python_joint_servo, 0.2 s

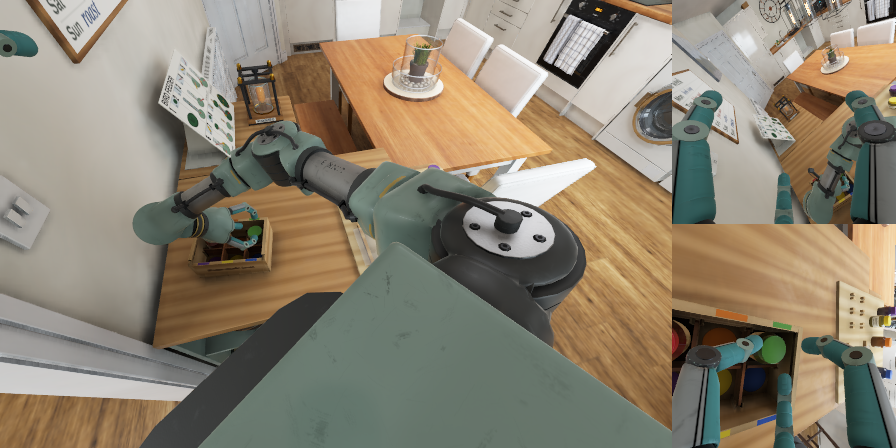R joints 76 12 -104 76 114 -137 -94, 532 -189 105, 4 -65 -76, -84 -43 33, 52, tips 0 -36 147, 27 15 145, -30 18 146. L joints 162 21 -125 123 30 -18 -140, 430 -94 659, 58 -77 -25, -81 -59 -6, 142, tips 0 82 147, 71 -41 147, -71 -41 147. Torso joints 486. Base. Head -47 54. Camera 76 -54 682, 40 -43 -81, -73 -68 0
right.servo_j([1.324, 0.207, -1.821, 1.323, 1.988, -2.383, -1.645])
right.gripper.move(0.052)
right.move_thumb(0.000, -0.036, 0.147)
right.move_index(0.027, 0.015, 0.145)
right.move_middle(-0.030, 0.018, 0.146)
left.servo_j([2.827, 0.367, -2.182, 2.155, 0.517, -0.317, -2.435])
left.gripper.move(0.142)
left.move_thumb(0.000, 0.082, 0.147)
left.move_index(0.071, -0.041, 0.147)
left.move_middle(-0.071, -0.041, 0.147)
torso.move(0.486)
base.move(0.000, 0.000, 0.000)
head.move(-0.821, 0.941)

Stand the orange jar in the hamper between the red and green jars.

right.servo_j([1.407, 0.287, -1.860, 1.509, 2.065, -2.371, -1.498])
right.gripper.move(0.054)
right.move_thumb(0.000, -0.035, 0.147)
right.move_index(0.030, 0.017, 0.146)
left.servo_j([2.828, 0.364, -2.181, 2.155, 0.519, -0.318, -2.434])
head.move(-0.819, 0.941)
